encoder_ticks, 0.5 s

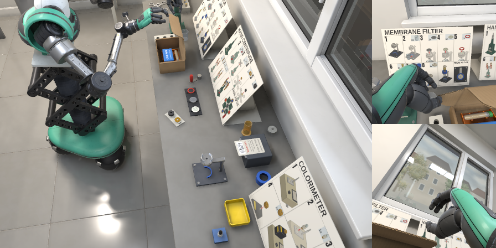R joints 52 39 -63 124 -46 -70 91, 567 -63 1062, 94 11 -34, 35 -14 93, 26, tips 15 26 124, 24 67 125, 6 68 125, -10 41 63, -22 40 58. L joints 52 29 -24 93 44 -71 49, 654 142 962, 12 -56 -82, -98 -20 -1, 11, tips 15 -29 124, 15 -65 126, 6 -44 74, -10 -40 66, -21 -39 60. Torso joints 220. Base. Camera 462 -1426 1933, 9 61 -78, 99 -16 -1
2636,2493,1331,3464,1524,1257,3088,26,15,26,124,24,67,125,6,68,125,-10,41,63,-22,40,58,2637,2373,1780,3101,2543,1237,2609,11,15,-29,124,15,-65,126,6,-44,74,-10,-40,66,-21,-39,60,220,0,0,2048

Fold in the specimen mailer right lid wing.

2679,2580,1481,3493,1939,1316,3048,26,15,27,124,24,67,125,6,67,125,-10,41,67,-22,40,59,2637,2373,1780,3101,2543,1237,2609,11,15,-29,124,15,-65,126,6,-44,74,-10,-40,66,-21,-39,59,219,0,0,2048
